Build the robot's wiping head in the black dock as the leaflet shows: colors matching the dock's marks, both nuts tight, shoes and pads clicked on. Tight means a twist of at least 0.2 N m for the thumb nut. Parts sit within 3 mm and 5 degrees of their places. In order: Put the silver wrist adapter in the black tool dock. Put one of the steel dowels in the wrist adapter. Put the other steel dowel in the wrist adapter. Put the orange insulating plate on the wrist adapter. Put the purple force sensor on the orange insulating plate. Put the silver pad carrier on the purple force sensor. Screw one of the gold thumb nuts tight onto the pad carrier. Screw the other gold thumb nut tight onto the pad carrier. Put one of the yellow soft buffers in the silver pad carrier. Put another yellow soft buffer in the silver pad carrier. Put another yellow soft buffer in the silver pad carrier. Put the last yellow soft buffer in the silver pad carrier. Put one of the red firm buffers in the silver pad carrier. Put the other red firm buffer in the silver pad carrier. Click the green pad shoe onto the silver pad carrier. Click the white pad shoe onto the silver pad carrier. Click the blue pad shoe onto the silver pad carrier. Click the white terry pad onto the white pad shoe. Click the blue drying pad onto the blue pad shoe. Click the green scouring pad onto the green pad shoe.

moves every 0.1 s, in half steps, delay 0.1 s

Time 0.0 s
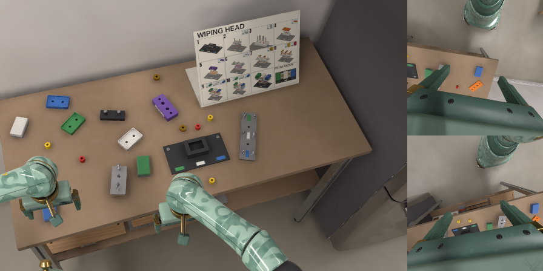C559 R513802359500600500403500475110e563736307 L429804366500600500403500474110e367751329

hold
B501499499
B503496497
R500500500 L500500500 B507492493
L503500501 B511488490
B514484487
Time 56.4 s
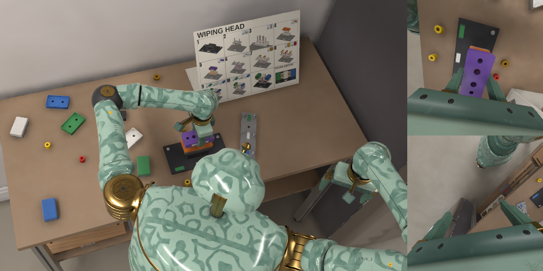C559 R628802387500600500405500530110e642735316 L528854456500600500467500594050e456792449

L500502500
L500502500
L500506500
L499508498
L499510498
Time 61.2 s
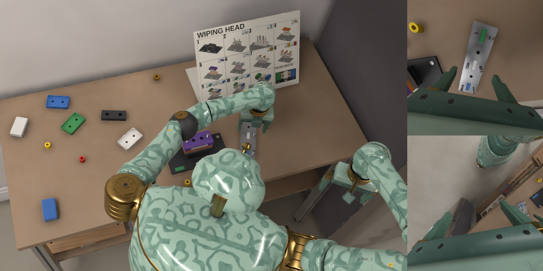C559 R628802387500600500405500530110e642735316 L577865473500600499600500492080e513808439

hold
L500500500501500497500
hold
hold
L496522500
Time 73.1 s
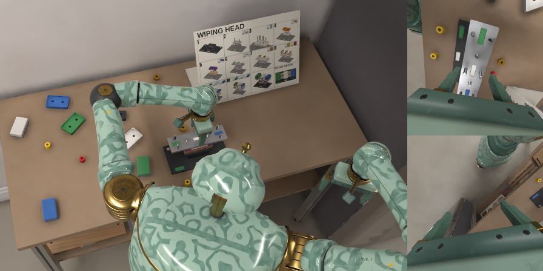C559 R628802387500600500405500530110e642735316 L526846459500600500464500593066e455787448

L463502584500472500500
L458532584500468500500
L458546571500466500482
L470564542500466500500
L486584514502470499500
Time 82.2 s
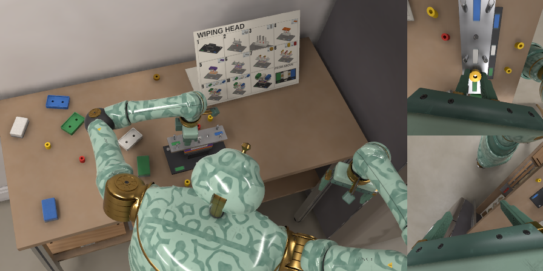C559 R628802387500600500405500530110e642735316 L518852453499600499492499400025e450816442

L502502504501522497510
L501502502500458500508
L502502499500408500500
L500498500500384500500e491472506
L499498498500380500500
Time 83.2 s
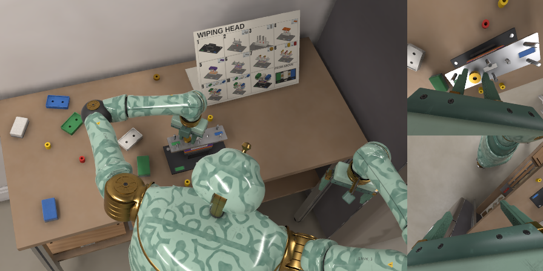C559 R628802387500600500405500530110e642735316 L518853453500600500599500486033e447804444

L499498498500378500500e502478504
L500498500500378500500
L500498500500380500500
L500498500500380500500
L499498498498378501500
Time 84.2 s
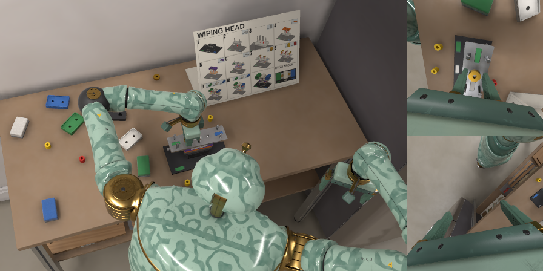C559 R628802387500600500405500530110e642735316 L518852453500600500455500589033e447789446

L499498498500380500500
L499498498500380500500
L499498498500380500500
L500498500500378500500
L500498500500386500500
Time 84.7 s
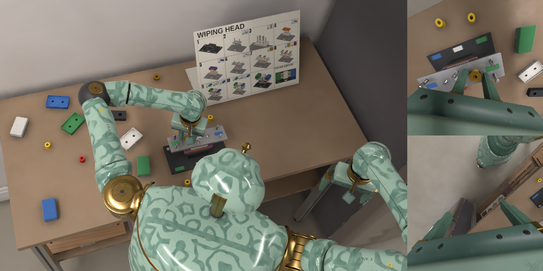C559 R628802387500600500405500530110e642735316 L518852453499600500400499501033e449782446

L500498500500426500500
L499500498500478500467
L499500498500544500500e494518500
L500500500499594498500
L500500500500618500500
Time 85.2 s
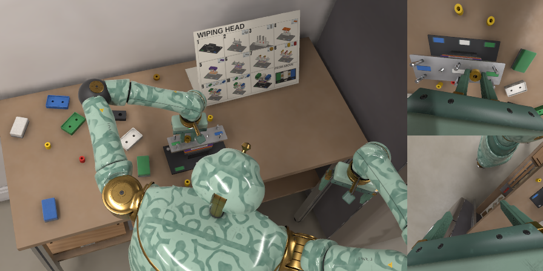C559 R628802387500600500405500530110e642735316 L518852453500600500401500512025e448783446

L500500500500622500500
L500500500500622500500
L500500500500622500500
L498500501500622500500
L498500501500622500500
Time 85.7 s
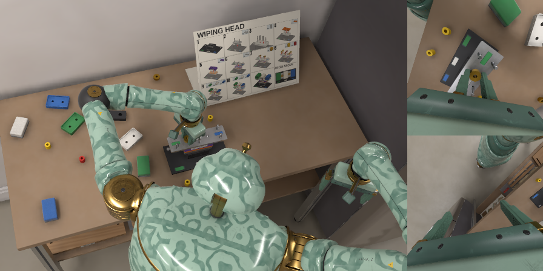C559 R628802387500600500405499530110e643735316 L519852453499600500455500589024e447790446

L498500501500622500500
L498500501500620500500
L498500501500620500500
L499500503500622500500
L499500503502622499500
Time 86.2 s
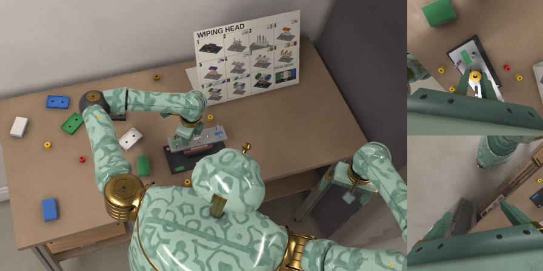C559 R628802387500600500405499530110e643735316 L518852453499600499559501581024e447796445

L499500503502620499500e498536496
L499500503502620499500
L500500504500622500500
L500500504502622499500
L500500504502622499500
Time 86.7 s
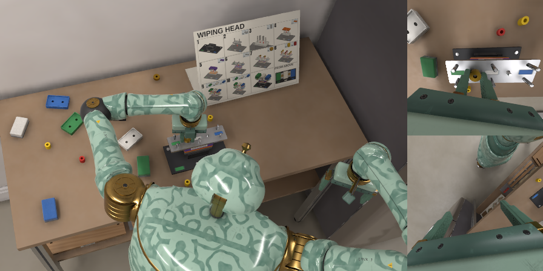C559 R628802387500600501405500530110e642735316 L518852453499600499599501485024e447804445

L502500504502620499500
L502500504502622499500
L501500502502622499500e508538493
L501500502500622500500
L501500502500622500500
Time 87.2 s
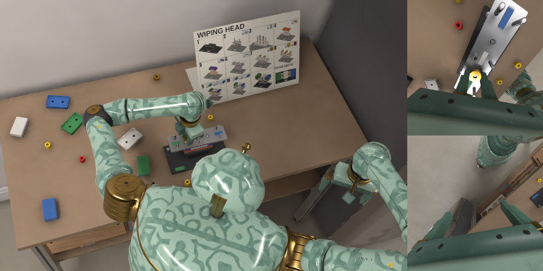C559 R628802387500600500405500530110e642735316 L518852453499600499532500405024e449812443

L501500502500612500500
L501500502501572497500
L501500502501528497500
L501500502500506500500
hold
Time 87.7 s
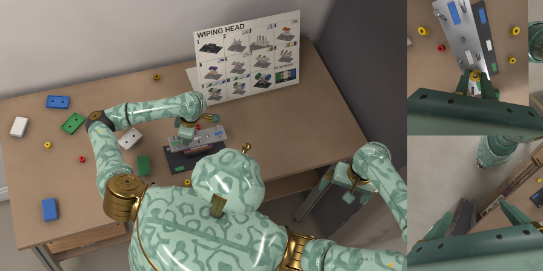C559 R628802387500600500405500530110e642735316 L518852453499600499478499402024e450817442

hold
L500500500500500500500
hold
hold
hold
L500500500500500500500
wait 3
L500500500500490500510
L501500502500448500508
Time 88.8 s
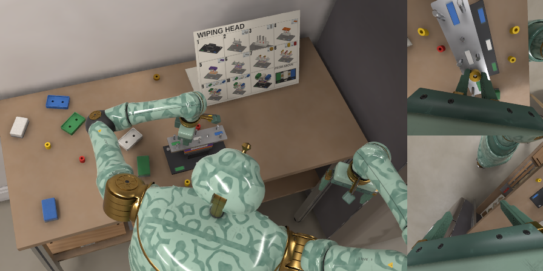C559 R628802387500600500405500530110e642735316 L518852453499600500480500402029e450816442

L501500502500406500500
L500498500500384500500
L500498500500378500500
L500498500500378500500e493472505
L499498498500378500500
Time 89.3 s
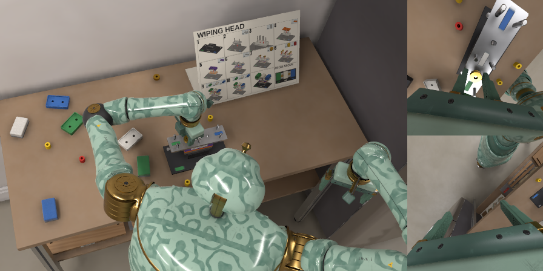C559 R628802387500600500405500530110e642735316 L518852453499600500570500429032e448808444

L499498498500380500500
L500498500500378500500
L500498500500378500500
L499498498500380500500
L499498498500380500500
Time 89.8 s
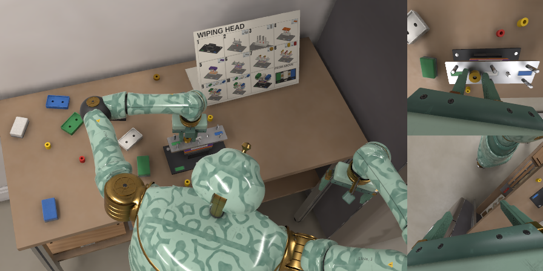C559 R628802387500600500405500530110e642735316 L518852453499600500596501529032e447800445

L500500500500378500500e499478503
L500500500500378500500
L499500498500378500500
L499498498500380500500
L499498498500380500500
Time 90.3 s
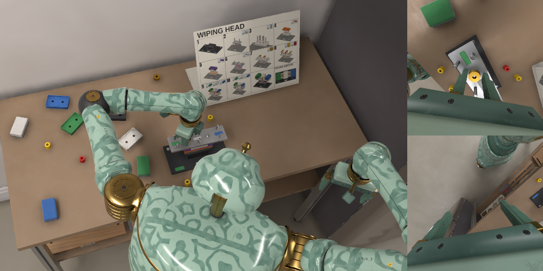C559 R628802387500600500405500530110e642735316 L518852453500600500508500600032e447793446

L500498500500378500500
L500498500500378500500
L500498500500380500500
L500498500500380500500
L500498500500380500500
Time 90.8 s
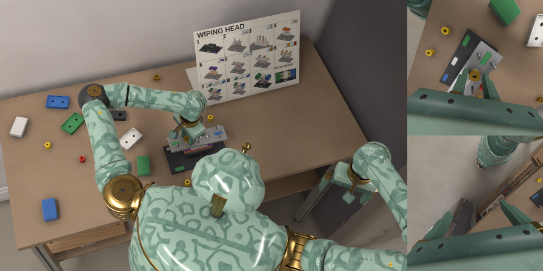C559 R628802387500600500405500530110e642735316 L518852453499600500421499562032e448786446

L499498498500378500500
L499500498500378500500
L499500498499386498500e504484498
L500498500499428498500
L500498500500480500468
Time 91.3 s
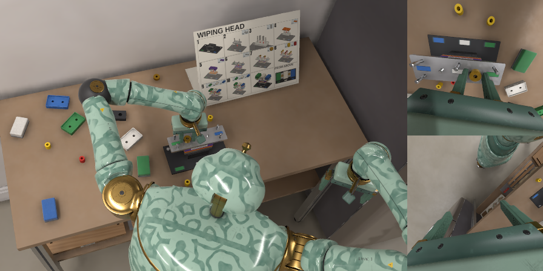C559 R628802387500600500405500530110e642735316 L518852453500600500405500470032e449780446

L500498500500542500500
L499500498500588500500
L500500500500612500500
L500500500500616500500
L499500498500616500500
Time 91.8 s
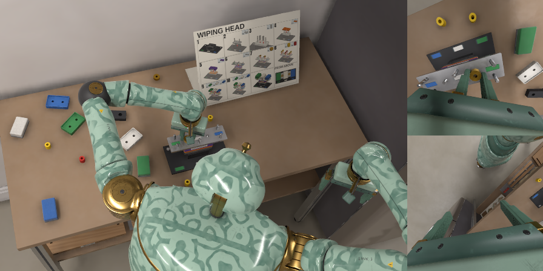C559 R628802387500600500405500530110e642735316 L518852453499600500408500540024e448785446

L499500498500616500500
L498500501500616500500
L498500501500616500500
L498500501500616500500
L498500501500616500500
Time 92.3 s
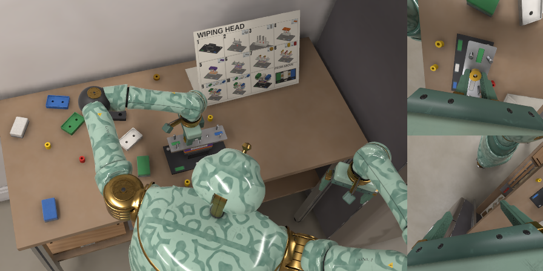C559 R628802387500600500405499530110e642735316 L519852453500600500489500599024e447791446

L496500502500616500500
L497500503500616500500
L497500503500614500500
L497500503502614499500
L497500503502616499500
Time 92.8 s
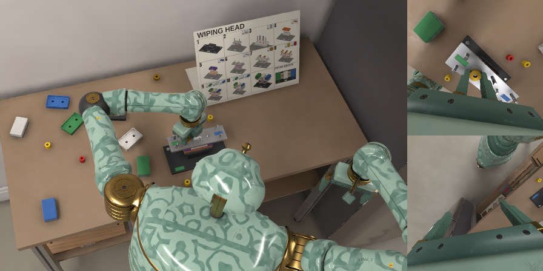C559 R628802387500600500405499530110e642735316 L518852453500600499580501560024e447798445

L500500504503616501500e501532497
L500500504503616501500
L500500504502616499500
L500500504502616499500
L502500504502614499500
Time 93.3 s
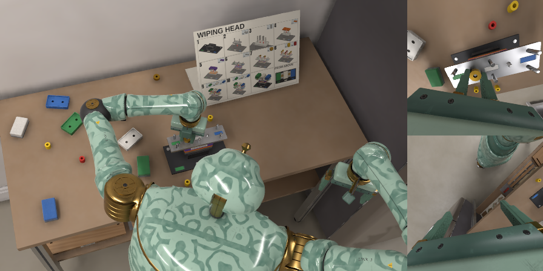C559 R628802387500600500405500530110e642735316 L518852453500600499592500461024e447805444

L502500504502616499500
L502500504502616499500e509534494
L502500504502616499500
L502500504502614499500
L503500503502616499500
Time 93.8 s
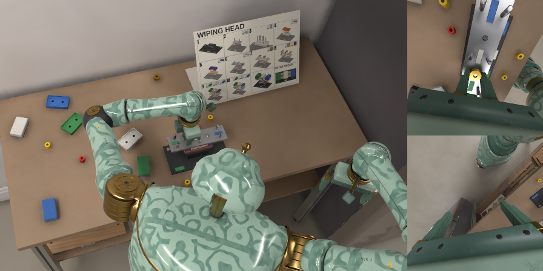C559 R628802387500600500405500530110e642735316 L518852453500600499514499401024e449813443

L503500503500608500500e514534492
L503500501500570500500
hold
L503500501
L503500501500500500500
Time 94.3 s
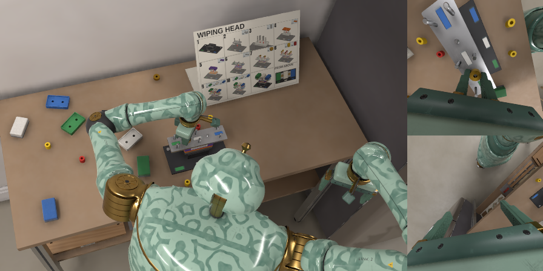C559 R628802387500600500405500530110e643735316 L518852453499600500462500407024e450818442

hold
L500500500
hold
hold
hold
L500500500500500500500
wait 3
L500500500500490500510
L501500502500450500508
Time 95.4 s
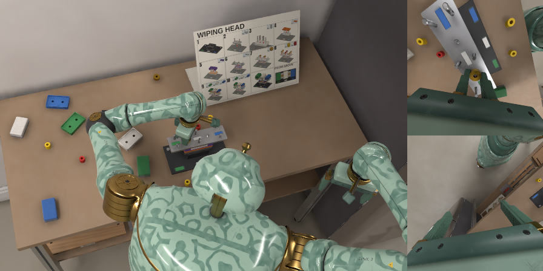C559 R628802387500600500405500530110e643735316 L518852453500600500464500407029e450818442

L503498501500406500500
L502498499500384500500
L500498500500378500500
L500500500499378498500e493474505
L500498500499378498500
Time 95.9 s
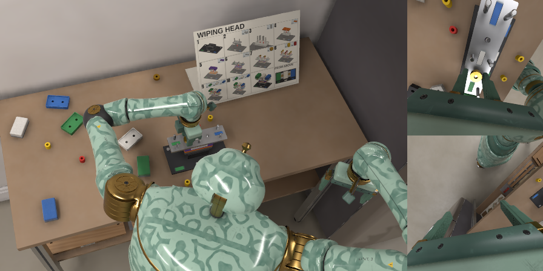C559 R628802387500600500405500530110e643735316 L518853453500600500565500424032e448809444

L499498498500380500500
L499498498500380500500
L499500498500378500500
L500500500500378500500
L500498500500380500500
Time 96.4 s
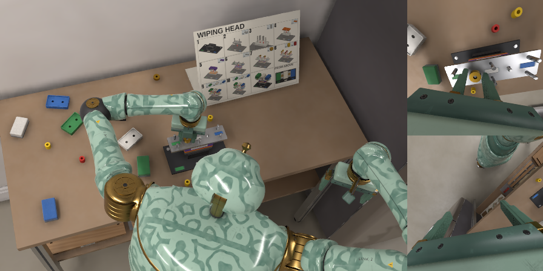C559 R628802387500600500405500530110e642735316 L518853453500600500599500513032e447801445

L500498500500380500500e499478503
L499498498500378500500
L499500498500378500500
L499498498500380500500
L500498500500380500500
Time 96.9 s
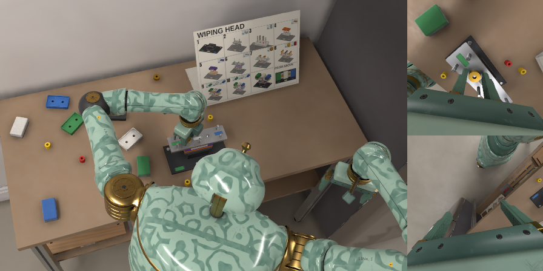C559 R628802387500600500405500530110e642735316 L518853453499600500535500594032e447795445

L500498500500378500500
L500500500500378500500
L500500500499378498500
L499498498499380498500
L499498498500380500500
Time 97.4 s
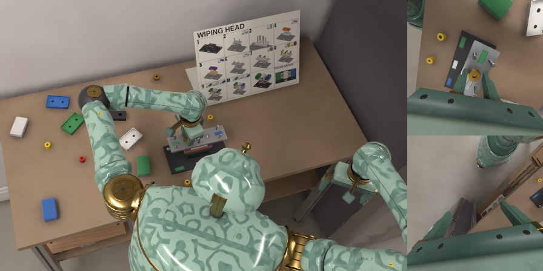C559 R628802387500600500405500530110e643735316 L518852453500600500426500567032e447787446

L499498498500378500500
L500500500500378500500
L500500500500386500500
L500498500500428500500
L500498500500480500468
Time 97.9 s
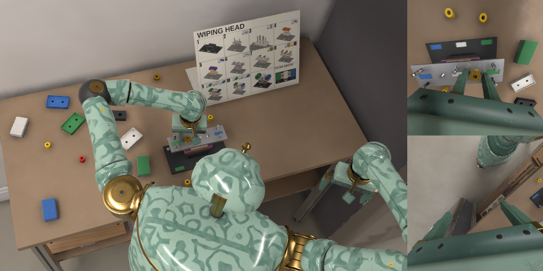C559 R628802387500600500405500530110e642735316 L518852453499600500401499488032e449781446

L499500498499544498500
L499500498499594498500
L499500498500618500500
L499500498500622500500
L499500498500622500500e496536500
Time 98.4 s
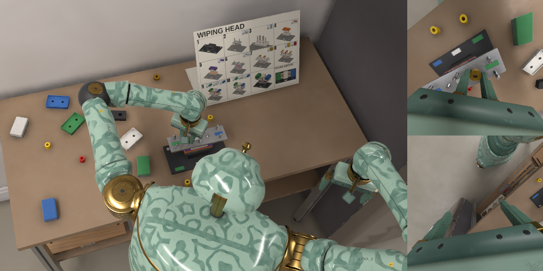C559 R628802387500600500405500530110e643735316 L519853453500600500419500558024e448786446

L497500499500622500500
L498500501500622500500
L498500501500622500500
L496500502500622500500
L496500502500622500500
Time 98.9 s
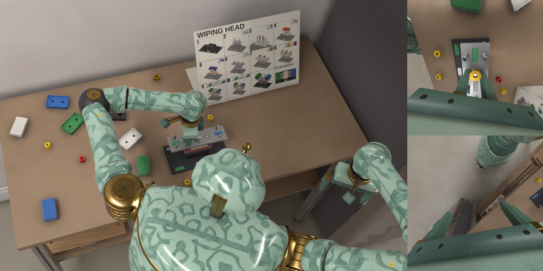C559 R628802387500600500405499530110e643735316 L519853453500600499515501599024e447793445

L496500502502622499500
L497500503502622499500
L497500503502622499500
L498500505502622499500
L498500505503622501500
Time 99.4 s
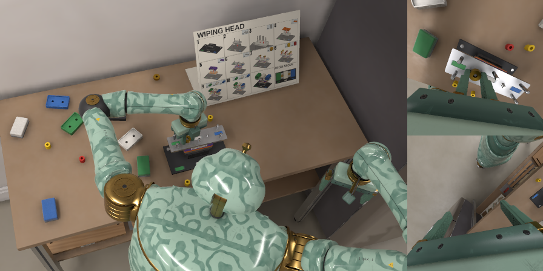C559 R628802387500600500405499530110e643735316 L518853452500600499595500532024e447800445

L500500504502622499500e503534497
L500500504502622499500
L500500504502622499500
L502500506502622499500
L502500506502622499500
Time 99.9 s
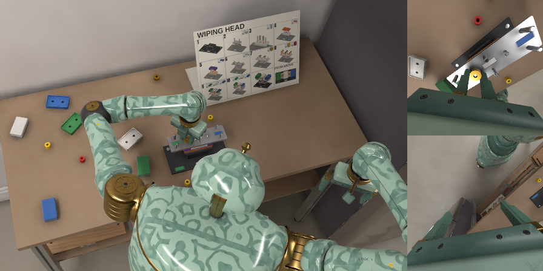C559 R628802387500600501405500530110e643735316 L518853453499600499572500430024e448808444

L502500504502620499500e508536493
L502500504502620499500
L503500503502622499500
L503500503501614497500
L503500501499574498500
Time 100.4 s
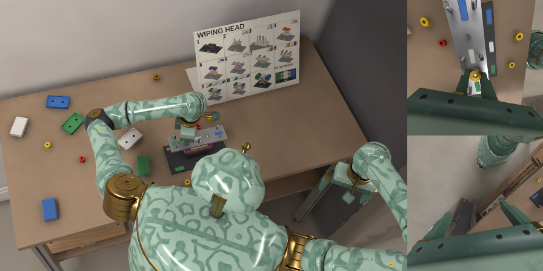C559 R628802387500600500405500530110e643735316 L518853453499600500473499404024e450816442

hold
L503500501500504500500
hold
L500500500500500500500
hold
hold
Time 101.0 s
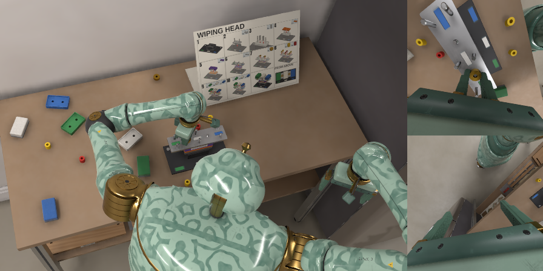C559 R628802387500600500405500530110e643735316 L518853453499600500460500408024e450817442

hold
L500500500500500500500
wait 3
L500500500500492500510
L500500500500450500508
L503498501500404500500
L503498501500380500500
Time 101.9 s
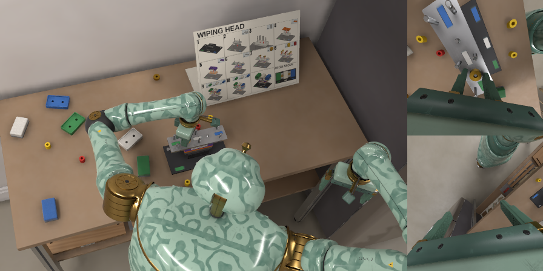C559 R628802387500600500405500530110e643735316 L518853453499600500482500402032e449814442

L502498499500376500500
L499498498499378498500e493474505
L499498498499378498500
L499500498500378500500
L500498500500376500500
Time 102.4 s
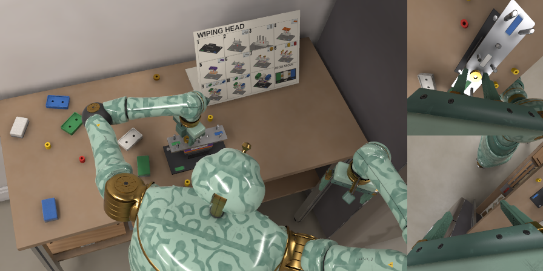C559 R628802387500600500405500530110e643735316 L518853453500600500586500449032e447806444

L500500500500376500500
L500500500500376500500
L500498500500378500500
L499498498500378500500
L499498498500378500500
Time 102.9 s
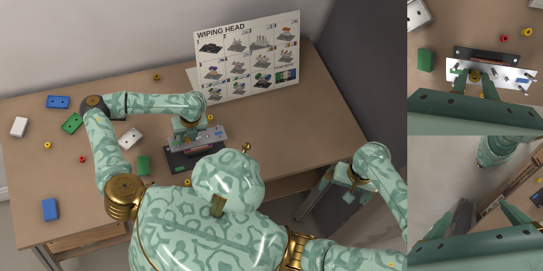C559 R628802387500600500405500530110e643735316 L518853453500600500589500545032e447798445

L500498500500376500500e501478502
L500498500500376500500
L499500498498378501500
L499500498500378500500
L500500500500378500500
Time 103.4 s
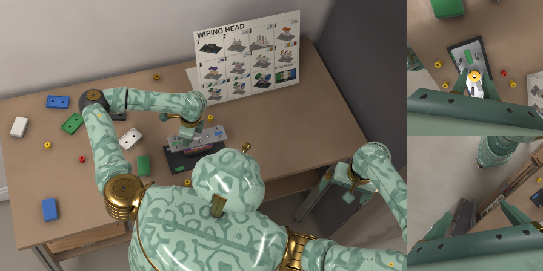C559 R628802387500600500405500530110e643735316 L518853453499600500500500600032e447791446

L500498500500376500500
L500498500500376500500
L500498500500376500500
L499498498500378500500
L497498499500378500500
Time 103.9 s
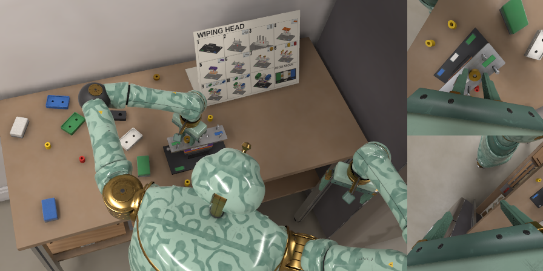C559 R628802387500600500405500530110e643735316 L518853453499600500410499544032e448783446

L497500499500378500500
L500500500500378500500
L500500500500384500500
L500498500500426500500
L499498498500480500468
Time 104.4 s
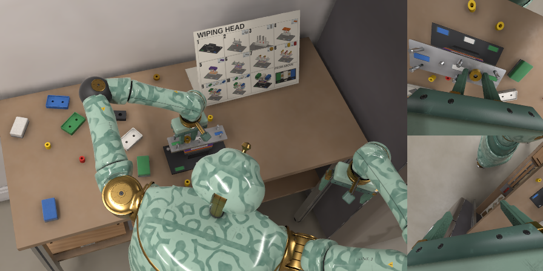C559 R628802387500600500405500530110e643735316 L518853453499600500417499444032e450777445

L499500498500544500500
L502500499501594497500
L500500500500618500500e490536502
L500500500500624500500
L500500500500624500500
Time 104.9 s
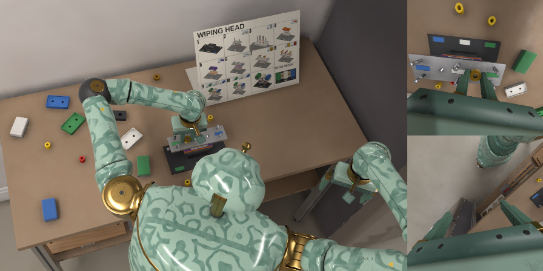C559 R628802387500600500405500530110e643735316 L518853453499600500400499502024e448783446

L500500500500622500500
L500500500500622500500
L498500501500622500500
L498500501500624500500
L498500501500624500500
